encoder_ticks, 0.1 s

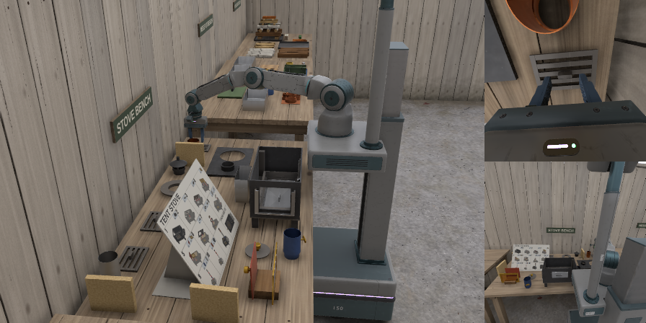R joints 25 81 17 37 -19 63 -103, 726 -243 711, 0 -1 -100, 100 -1 0, 48. Torso joints 488. Base. Camera 207 1890 1625, 12 -89 -43, -99 -13 -2
2333,2974,2240,2469,1830,2768,875,48,488,0,0,2048

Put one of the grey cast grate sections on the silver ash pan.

2331,2998,2239,2450,1830,2760,873,48,488,0,0,2048
